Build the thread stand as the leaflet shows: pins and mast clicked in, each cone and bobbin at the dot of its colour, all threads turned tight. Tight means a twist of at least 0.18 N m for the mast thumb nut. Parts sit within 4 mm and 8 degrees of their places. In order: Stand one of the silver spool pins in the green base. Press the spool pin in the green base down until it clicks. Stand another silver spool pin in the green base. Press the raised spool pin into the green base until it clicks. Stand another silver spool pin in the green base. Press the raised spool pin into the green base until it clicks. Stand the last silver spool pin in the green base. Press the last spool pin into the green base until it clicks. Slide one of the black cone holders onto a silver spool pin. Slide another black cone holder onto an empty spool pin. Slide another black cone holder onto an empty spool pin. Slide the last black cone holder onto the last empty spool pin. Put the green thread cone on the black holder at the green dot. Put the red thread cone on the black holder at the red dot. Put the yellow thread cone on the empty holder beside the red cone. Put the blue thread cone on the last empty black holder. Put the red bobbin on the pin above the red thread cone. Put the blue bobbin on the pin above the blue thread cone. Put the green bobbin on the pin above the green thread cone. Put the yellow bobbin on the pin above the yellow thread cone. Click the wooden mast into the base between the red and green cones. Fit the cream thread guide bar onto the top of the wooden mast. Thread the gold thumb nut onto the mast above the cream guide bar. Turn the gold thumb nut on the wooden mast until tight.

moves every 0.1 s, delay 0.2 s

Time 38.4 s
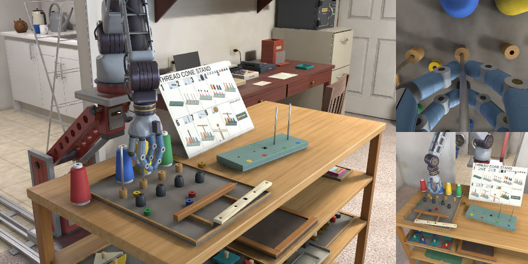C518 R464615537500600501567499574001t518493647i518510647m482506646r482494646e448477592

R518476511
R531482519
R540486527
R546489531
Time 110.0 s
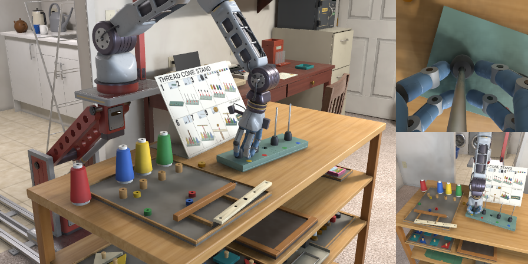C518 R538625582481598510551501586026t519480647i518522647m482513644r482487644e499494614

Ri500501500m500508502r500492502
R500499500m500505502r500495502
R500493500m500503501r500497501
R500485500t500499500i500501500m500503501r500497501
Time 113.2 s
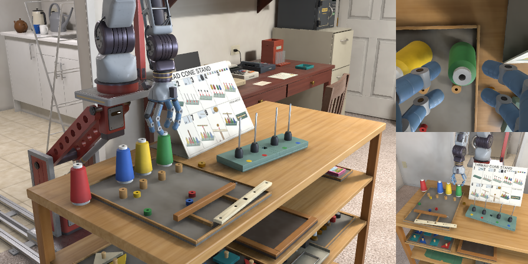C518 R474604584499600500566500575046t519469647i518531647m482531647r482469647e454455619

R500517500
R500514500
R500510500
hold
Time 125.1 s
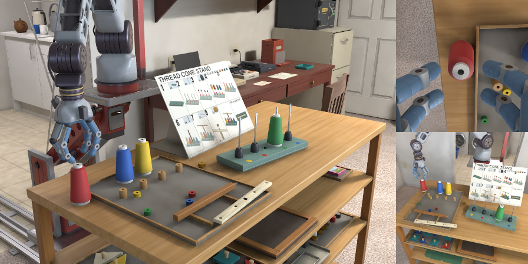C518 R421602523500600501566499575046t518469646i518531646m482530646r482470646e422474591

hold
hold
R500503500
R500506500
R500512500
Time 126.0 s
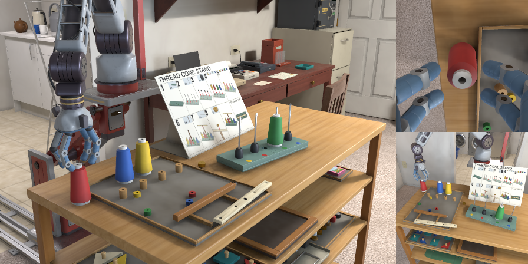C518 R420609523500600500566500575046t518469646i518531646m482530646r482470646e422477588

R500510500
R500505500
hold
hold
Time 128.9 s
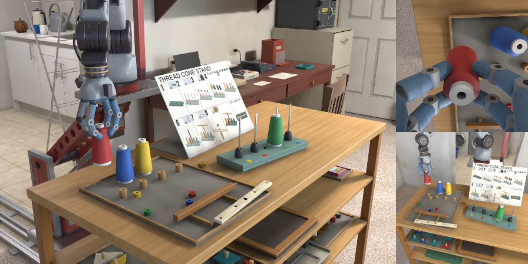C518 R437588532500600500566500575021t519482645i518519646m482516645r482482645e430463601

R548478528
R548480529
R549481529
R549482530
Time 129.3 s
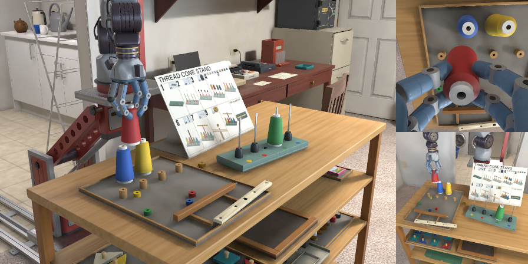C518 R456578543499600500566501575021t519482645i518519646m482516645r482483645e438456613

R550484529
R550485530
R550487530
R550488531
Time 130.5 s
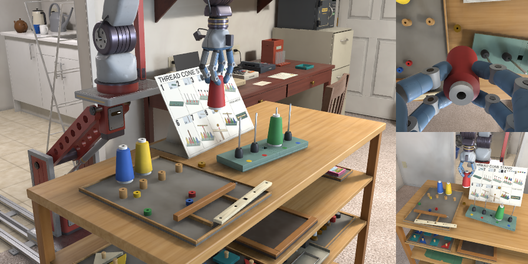C518 R518564578499600500566501575021t519482645i518519646m482516645r482483645e460450634

R551503530
R547507528
R541512524
R529515518
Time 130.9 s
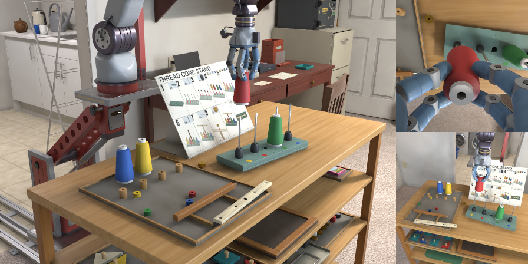C518 R538564590499600500566501575021t519482645i518519646m482516645r482483645e471454638

R516515510
R505510503
R501505500
R500501500
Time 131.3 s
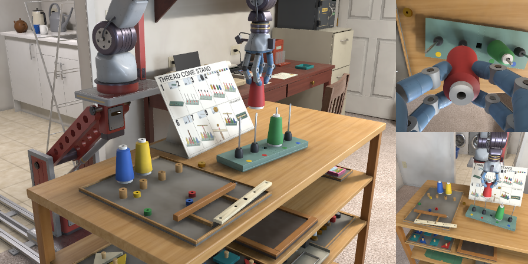C518 R549570596499600500566501575021t519482645i518519646m482516645r482483645e480458638

hold
hold
R500507500
R501515500
R501529500500500501500
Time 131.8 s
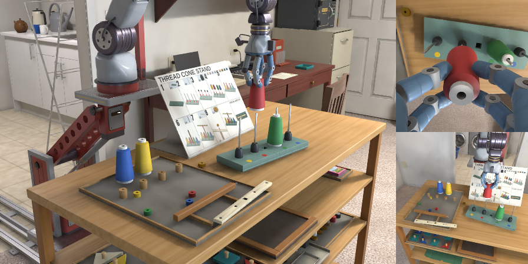C518 R549571596499600500566500575021t519482645i518519646m482516645r482483645e480459638

R500538500
R500546500
R499547500
R499545500i501478491m501482492r501519492
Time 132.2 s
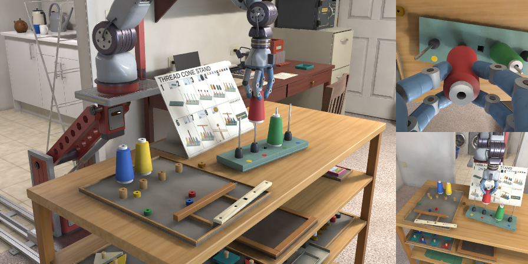C518 R549583596498600500566501575021t519482645i518519646m482516645r482483645e484463636

R499541499i501478491m501482492r501519492
R500534500i501478491m501482492r501519492
R500527500i501478491m501482492r501519492
R500517500i501478491m501482492r501519492
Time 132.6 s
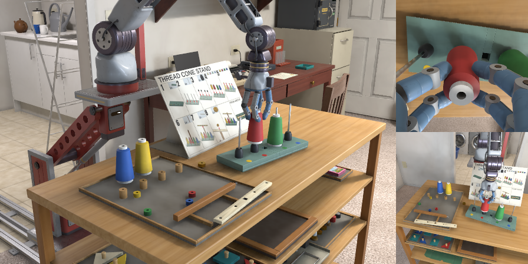C518 R549601596498600500566501575021t519482645i518519646m482516645r482483645e491471631

R499511500i501478491m501482492r501519492
R500505500i501478491m501482492r501519492
Ri501478491m501482492r501519492
R500500500i502478491m502482492r502519492
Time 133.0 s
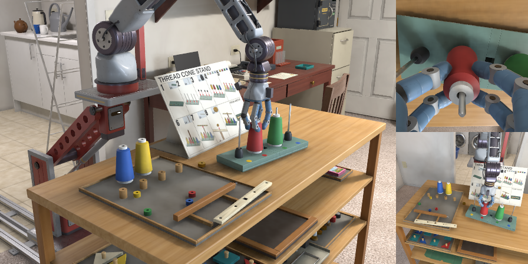C518 R548608596498600500566501575021t519482645i518519646m482516645r482483645e495475629

Ri502478491m502482492r502519492
Ri502478491m502482492r502519492
Ri502478491m502482492r502519492
Rt499510496i501483493m501487494r501515494
Rt500503499i500494498m500495498r500505498
Rt500499500i500501500m500501500r500499500
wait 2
Rt500499500i500501500m500501500r500499500
Rt500497500i500503500m500503500r500498500
Rt500492500i500508500m500510500r500492500
Rt499489501i500509501m500512501r500489501
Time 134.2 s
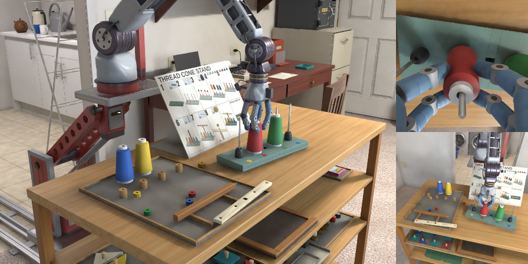C518 R548608596498600500566501575026t519479646i518521646m482518645r482480645e495475629

Rt499494501i500506501m500509501r500492501
Rm500504501
Ri500501500
R500499500
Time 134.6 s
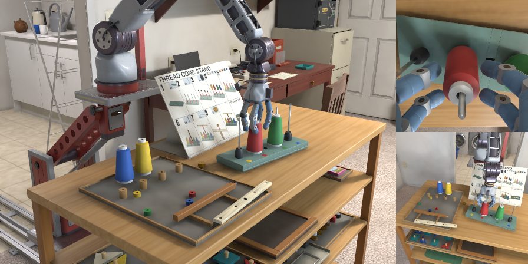C518 R548608596498600500566501575043t518470647i518529647m482529646r482470646e495475629

R500494500
R500486500t500502500i500498500m500499500r500501500
R500473500t500503499i500495499m500496499r500504499
R499463499t500509498i500486497m500487497r500513497
R491459497t501500500i500499500m500500501r500500501
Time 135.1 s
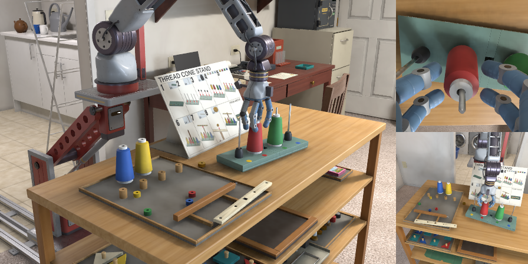C518 R548606596498600500566501575043t518471647i518530647m482530646r482470646e494474630

R481462493t500498501i500504501m500503501r500497501
R468468489t500496501
R458474486
R451481483
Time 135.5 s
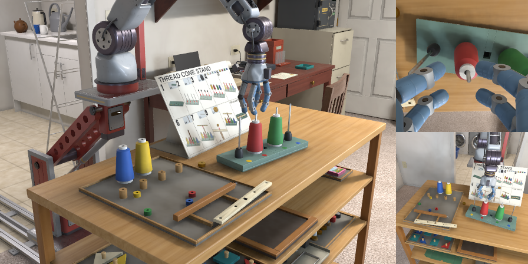C518 R545590595499600500566501575035t519473646i518525646m482526646r482474646e486465633

R448486482
R447491481
R447493482500500500500
R447497482
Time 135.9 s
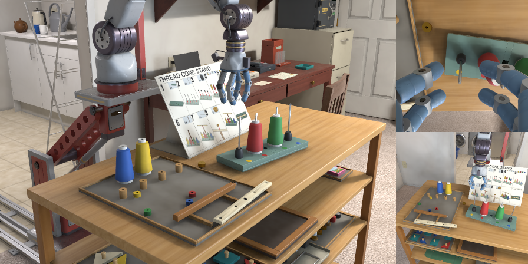C518 R527582589499600500566501575039t518472646i518528647m482528646r482472646e472456633

R447499482
R447502481
R447504481
R447507482
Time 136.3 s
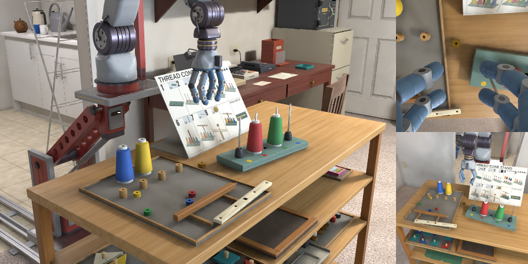C518 R505580582500600500566500575040t518472646i518528647m482528646r482472646e460451632

R448510482
R448513483
R449518483
R452523484
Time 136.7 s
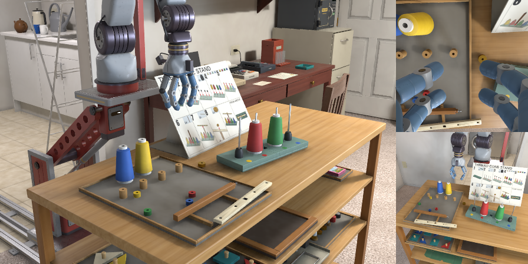C518 R484583575500600500566500575040t518472646i518528647m482528646r482472646e451449629

R457528485
R467532488
R478532492
R489525497
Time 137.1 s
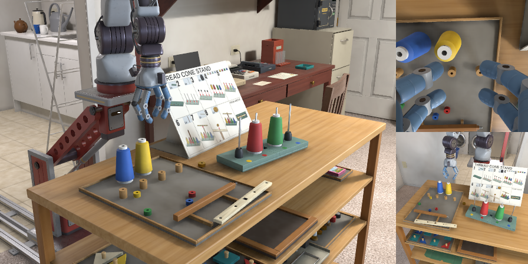C518 R464592569500600501566500575040t518472646i518528647m482528646r482472646e444452621

R495516499
R499508500
hold
hold
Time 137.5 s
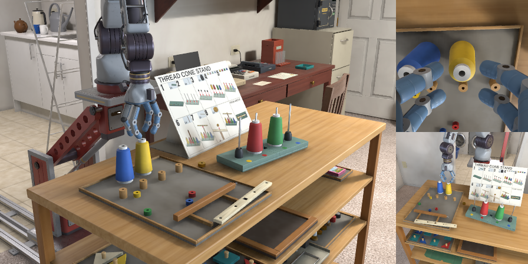C518 R458602567499600501566500575040t518472646i518528647m482528646r482472646e444457612

hold
R500503500
R500507500
R500512500
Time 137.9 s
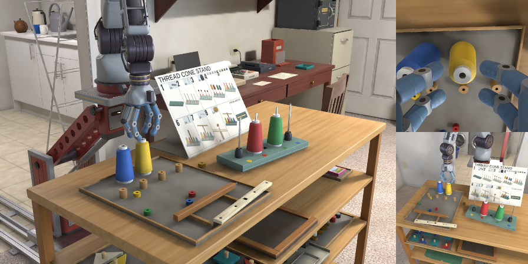C518 R458603567499600500566500575040t518472646i518528647m482528646r482472646e444457612

R500516500
R500518500
R500518500
R500514500
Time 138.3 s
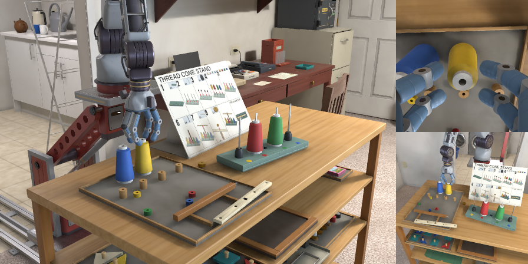C518 R458608567499600500566500575040t518472646i518528647m482528646r482472646e445460609

R500510500
hold
hold
hold
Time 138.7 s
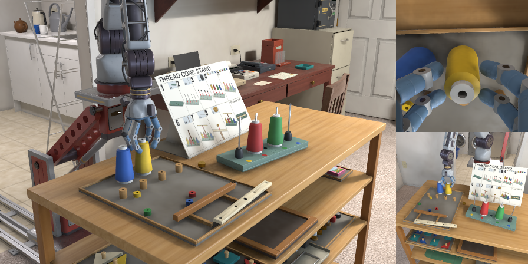C518 R458613567499600500566500575040t518472646i518528647m482528646r482472646e446464605

Rt500503500i500496500m500497500r500503500
Rt500507500i500493500m500493500r500506500
Rt500510500i500490500m500490500r500510500
Rt500505500i500495500m500496500r500504500
Rt501500500i500499500m500495500r500505500
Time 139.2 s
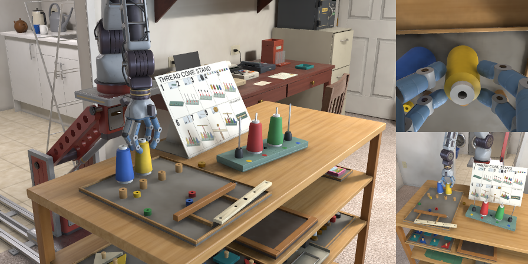C518 R458613567499600500566500575030t518477647i518523647m482524646r482476646e446464604

Rt500504499i500495498m500496499r500504499
Rt500511497i500485495m500487496r500513496
Rt500514495i500481493m500483494r500517494
Rm500484494
hold
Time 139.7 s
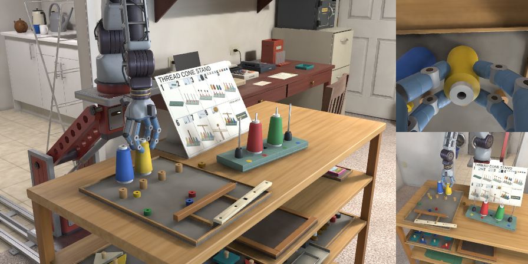C518 R458613567499600500566500575022t519481647i518519646m482519646r482481646e446464604

hold
R500494500t499510496
R501486500
R505473501500501499500
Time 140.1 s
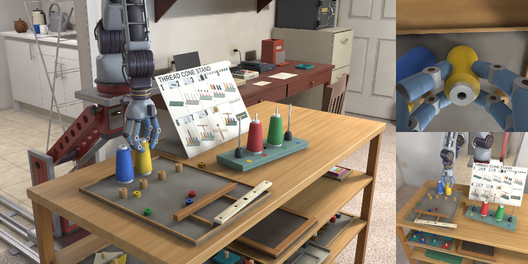C518 R458613567499600500566500575020t519483646i518518646m482517646r482483646e446464604

R510462503
R520456505500501500500t499512495i500482493m500483493r500517493
R529456507500502500500t499514494i500479491m500480491r500519491
R537460508t499515494i500477490m500478490r500521491
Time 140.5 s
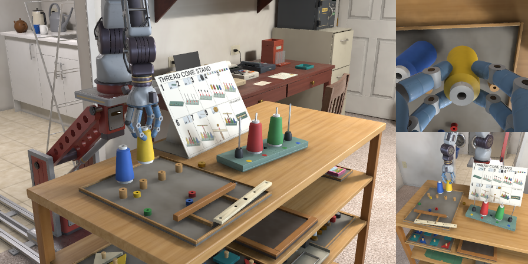C518 R461601568500600500567500574020t519483646i518518646m482517646r482483646e445458611

R541464510501502500500
R545468510501503500500
R546471511500503500500
R548474512500503500500
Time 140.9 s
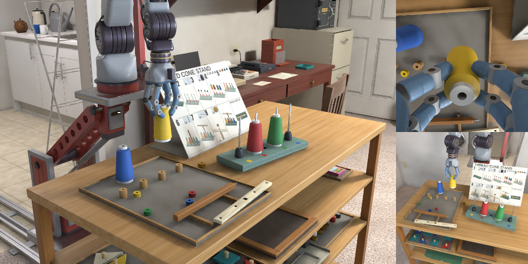C518 R476586571499600500569500572019t519483646i518518646m482517646r482483646e448451624

R549477512500503500500
R550480512500503500500
R551482512500503500500
R552484512500503499500
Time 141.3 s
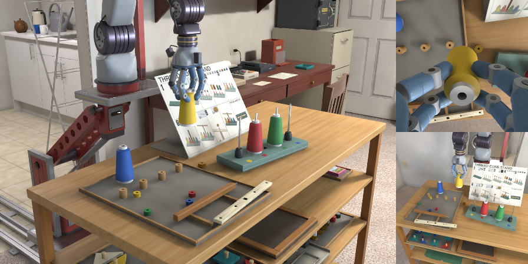C518 R495575575499600500572501569019t519483646i518518646m482517646r482483646e453449631

R552485512500503499500
R552488513500503499500
R551492513501503500500
R544497511501503500500
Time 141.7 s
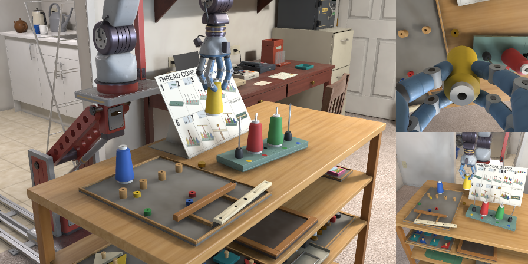C518 R516569580499600500575501566019t519483646i518518646m482517646r482483646e461450634

R535503508500502500500
R522507505
R511509502
hold
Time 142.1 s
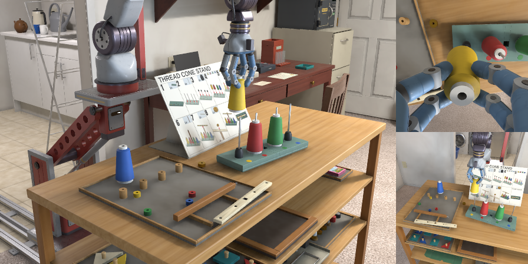C518 R533569584498600500577501564019t519483646i518518646m482517646r482483646e471455634

R500502500
hold
hold
R500507500500501499500
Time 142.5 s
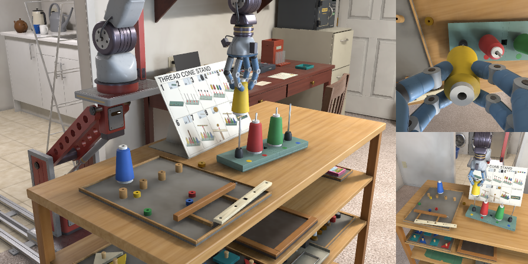C518 R534571584499600500577501564019t519483646i518518646m482517646r482483646e473456633

R500515501
R500529501500500499500
R500538501i501477490m501478489r501521491
R500546500
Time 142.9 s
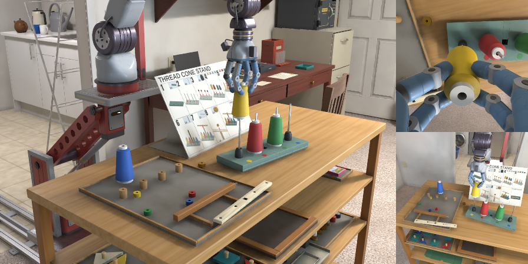C518 R534574584499600500578501563019t519483646i518518646m482517646r482483646e473457633

R500546500
R499545500
R499541500
R500534500
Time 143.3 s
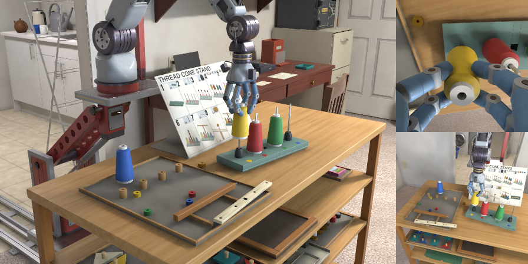C518 R534593584500600500577500563019t519483646i518518646m482517646r482483646e480464628

R500527501
R500518501i501477490m501478490r501521491
R500511500
R500505500i501477490m501478490r501521491
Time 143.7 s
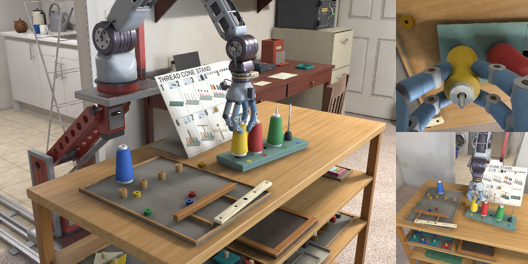C518 R534606584500600500578500563019t519483646i518518646m482517646r482483646e485471623

Ri501477491m501478490r501521491
Ri501477491m501478490r501521491
Ri501477491m501478490r501521491
Ri501477490m501478490r501521491
Rt499507497i501488496m501488496r501511496
Rt500501500i500499500m500499500r500501500
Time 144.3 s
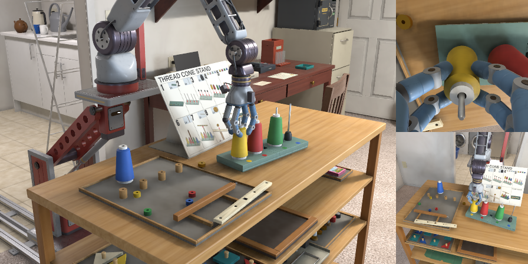C518 R534608584500600500578500563020t519482646i518518646m482517646r482483646e486472622

Rt500499500i500501500m500501500r500499500
hold
Rt500499500i500501500m500500499r500499500
Rm500501500
Rt500495500i500505500m500505500r500495500
Rt499490500i500510500m500510500r500489500
Rt499487500i500512500m500513500r500487500
Rt499493500i500506500m500507500r500492500
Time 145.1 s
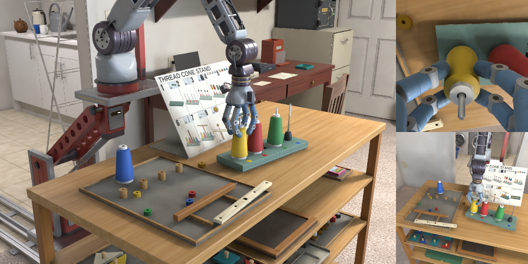C518 R534608584500600500578500563025t519480646i518521646m482520646r482480646e486472622

Rt500499500r500498500
hold
R500496500
R500489500
R500477500t500499500r500499500
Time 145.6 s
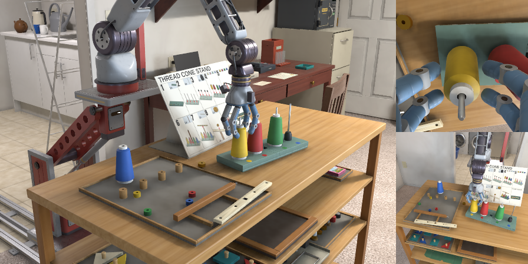C518 R534608584500600500578500563045t518470646i518531647m482531646r482469646e486472622

R499465499
R493458497
R481458493
R467465488
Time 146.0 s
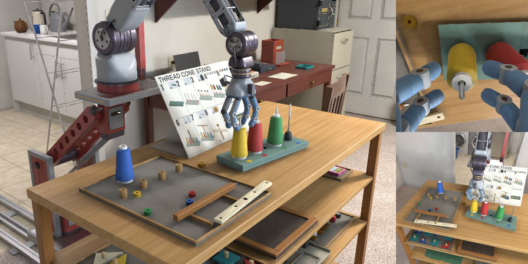C518 R534600584500600500577500563045t518469646i518531647m482531646r482469646e483468625

R456472483
R449480480
R445485479
R444491479
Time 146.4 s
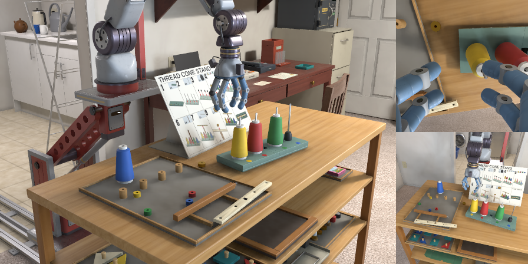C518 R522585580500600500578500563045t518469646i518531647m482531646r482469646e471458628

R444495479
R444498478
R443500478
R443504479
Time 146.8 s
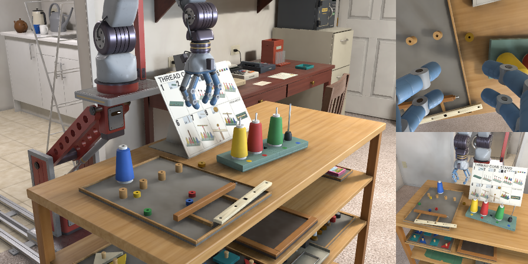C518 R500581572501600500577499563045t518469646i518531647m482531646r482469646e458452627

R444507479
R445511479500500501500
R445514479
R447519480
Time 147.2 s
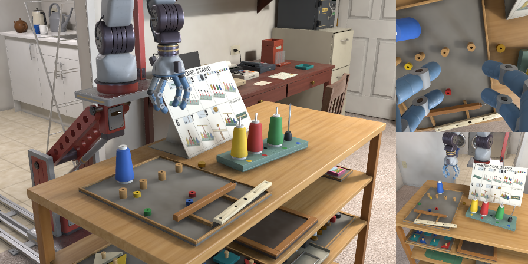C518 R477582564501600500577499563045t518469646i518531647m482531646r482469646e448451624

R449525481
R457531484500501501500
R467534488
R480531492
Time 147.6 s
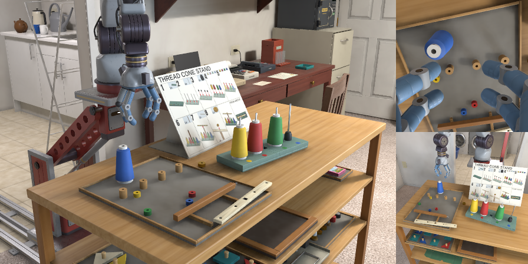C518 R456589557501600501577499563045t518469646i518531647m482531646r482469646e439454615

R490524496
R497514499
R500506500
hold
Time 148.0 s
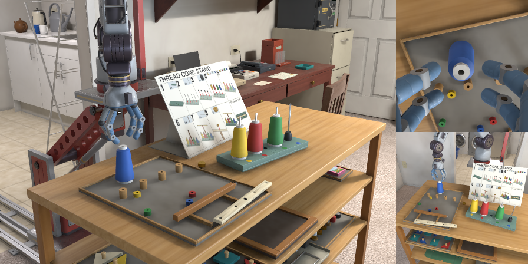C518 R446601553500600501578499563045t518469646i518531647m482531646r482469646e436460606

hold
R500503500
R500507500
R500512500
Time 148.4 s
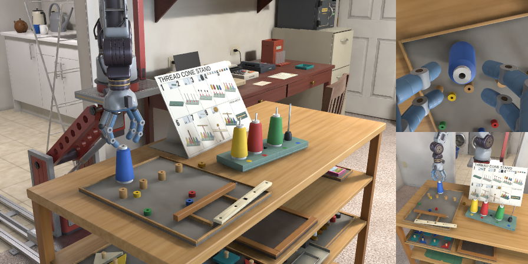C518 R446603553500600500578500563045t518469646i518531647m482531646r482469646e436461605

R500516500
R500518500
R500518500
R500514500
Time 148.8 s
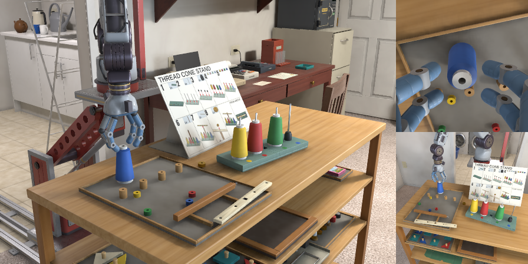C518 R446607553500600501578500563045t518469646i518531647m482531646r482469646e437464602

R500510500
hold
hold
hold
